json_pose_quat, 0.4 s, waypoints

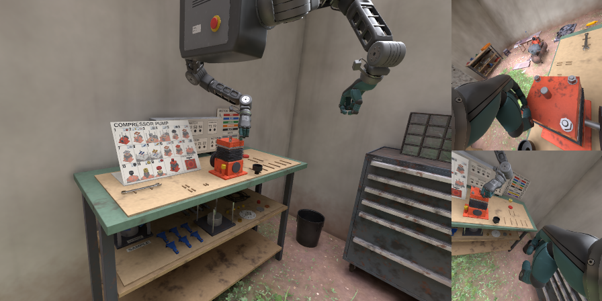R 295 -379 382, 0 1 -100, 65 76 0, 7, tips 17 31 106, 18 62 107, 7 44 74, -10 40 66. L 264 111 197, 0 1 -100, 69 72 1, 2, tips 18 -35 106, 19 -59 107, 7 -45 63, -10 -43 56. Base. Camera -588 -672 425, 67 70 -24, 73 -68 6
{"right": {"position": [0.295, -0.379, 0.382], "rotation": [0.002, -0.345, -0.939, -0.002], "gripper": 0.007, "thumb": [0.017, 0.031, 0.106], "index": [0.018, 0.062, 0.107], "middle": [0.007, 0.044, 0.074], "ring": [-0.010, 0.040, 0.066]}, "left": {"position": [0.264, 0.111, 0.197], "rotation": [0.003, -0.373, -0.928, -0.005], "gripper": 0.002, "thumb": [0.018, -0.035, 0.106], "index": [0.019, -0.059, 0.107], "middle": [0.007, -0.045, 0.063], "ring": [-0.010, -0.043, 0.056]}, "base": [0.000, 0.000, 0.000]}

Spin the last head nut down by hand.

{"right": {"gripper": 0.006, "middle": [0.007, 0.044, 0.073]}, "left": {"position": [0.262, 0.110, 0.197], "rotation": [0.006, -0.756, -0.654, -0.005], "gripper": 0.000, "thumb": [0.018, -0.040, 0.104], "index": [0.019, -0.055, 0.105], "ring": [-0.010, -0.042, 0.056]}}
